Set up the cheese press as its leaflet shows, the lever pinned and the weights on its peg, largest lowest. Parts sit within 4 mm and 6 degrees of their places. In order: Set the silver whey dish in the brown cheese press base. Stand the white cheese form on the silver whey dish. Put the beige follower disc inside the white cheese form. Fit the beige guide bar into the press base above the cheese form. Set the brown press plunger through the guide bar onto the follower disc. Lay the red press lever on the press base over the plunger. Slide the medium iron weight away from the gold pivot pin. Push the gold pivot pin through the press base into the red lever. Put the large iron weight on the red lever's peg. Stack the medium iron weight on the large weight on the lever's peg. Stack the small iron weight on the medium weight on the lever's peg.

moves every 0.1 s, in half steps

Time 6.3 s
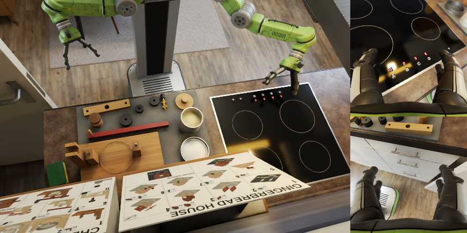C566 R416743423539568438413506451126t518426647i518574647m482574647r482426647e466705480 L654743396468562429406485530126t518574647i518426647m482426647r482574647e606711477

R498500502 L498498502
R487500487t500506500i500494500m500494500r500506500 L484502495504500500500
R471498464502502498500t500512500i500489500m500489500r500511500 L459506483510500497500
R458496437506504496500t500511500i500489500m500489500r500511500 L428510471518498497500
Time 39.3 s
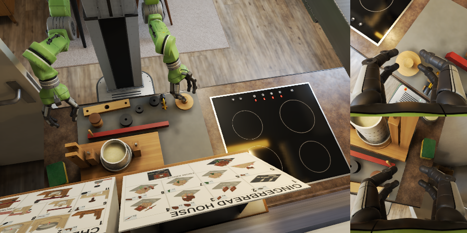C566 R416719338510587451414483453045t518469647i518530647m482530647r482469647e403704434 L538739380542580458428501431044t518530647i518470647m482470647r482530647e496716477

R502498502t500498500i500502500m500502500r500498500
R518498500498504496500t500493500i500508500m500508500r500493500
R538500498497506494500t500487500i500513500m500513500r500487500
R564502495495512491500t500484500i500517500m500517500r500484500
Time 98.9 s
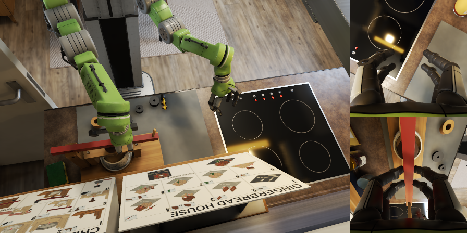C566 R476703313501600503480497598014t519486646i518515646m482515646r482485646e440660377 L576726359526590465419500441061t518539647i518462647m482461647r482538647e518701439

hold
Rt500518492r500526487
R494498503500498498500
R494500503502498496500
R492502503503498494500
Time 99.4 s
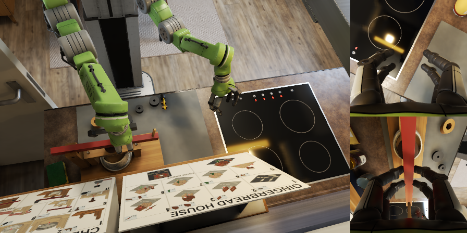C566 R476703313502600504479497598014t519486646i518516646m482515646r482485646e439661377 L576726360526590465419500441061t518539647i518462647m482461647r482538647e518701439

R492502503503500494500
R492504503501500492500
R494504503501500492500
R494504503501498494500t500517492i500474488m500473486r500525488
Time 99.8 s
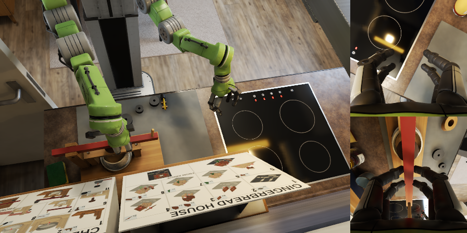C566 R475704313508600505479496598014t519486646i518515646m482515646r482485646e437662376 L576726359526590465419500441061t518539647i518462647m482461647r482538647e518701439

R494504503501498494500
R494504503
R494504503500500496500
R496504502
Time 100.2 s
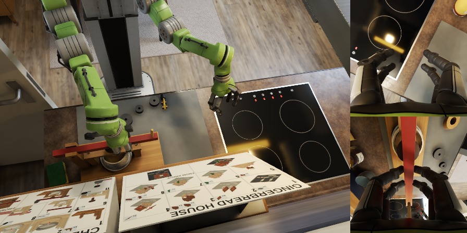C566 R475706312511599505479497598014t519486646i518516646m482515646r482485646e436664376 L576726359526590465419500441061t518539647i518462647m482461647r482538647e518701439

R496504502
R496502504
R496500504
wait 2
Rt500509497i500486495m500486494r500513495
Rt500499500i500499500m500499500r500501500
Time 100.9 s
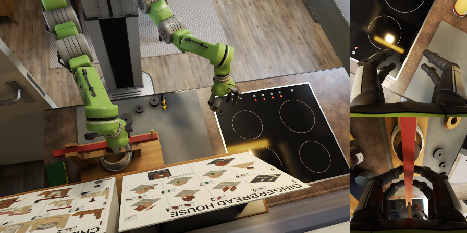C566 R475706313511599505479497598015t519485646i518516646m482516646r482484646e436665377 L576726360526590465419500441061t518539647i518462647m482461647r482538647e518701439

Ri500501500m500501500r500499500
R496502502t500499500i500501500m500501500r500499500
Rt500499500i500502500m500502500r500499500
R496500502t500498500i500502500m500502500r500498500
Rt500496500i500503500m500503500r500497500
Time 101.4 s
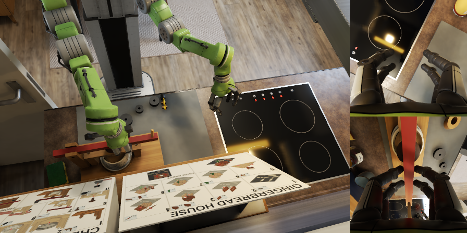C566 R475707312511599506478497598020t519483646i518519646m482518647r482482646e436665376 L576726359526590465419500441061t518539647i518462647m482461647r482538647e518701439

Rt500497500m500503500
Rt500498500r500498500
Rt500499500i500501500m500502500r500498500
R496496504t500499500i500501500
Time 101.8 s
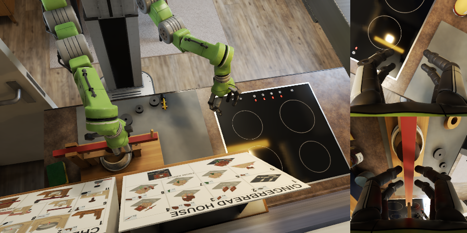C566 R475706313511599505478497598025t519479646i518521646m482521647r482479646e436665376 L576726360526590465419500441061t518539647i518462647m482461647r482538647e518701439

R496494502t500499500
R496482502498500498500
R496466504494500497500
R495454509490500497500
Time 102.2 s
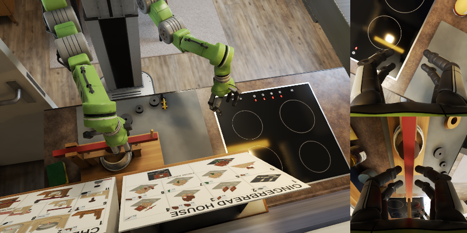C566 R475702312512599502478500598027t519479646i518522646m482522647r482479646e435664377 L576726359526590465419500441061t518539647i518462647m482461647r482538647e518701439

R492454517486500498500
R487464530477500496500
R481478546471500493500
R479490563467500494500t500494500i500506500m500506500r500494500
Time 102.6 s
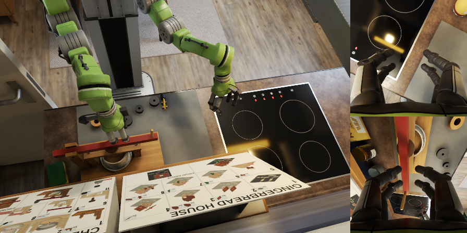C566 R473696319516598485479518596027t519478646i518522646m482522647r482478646e433671386 L576726359526590465419500441061t518539647i518462647m482461647r482538647e518701439

R482492570465500492500t500490500i500510500m500510500r500490500
R492494573465500492500
R506498574465502492500
R520506574469502491500
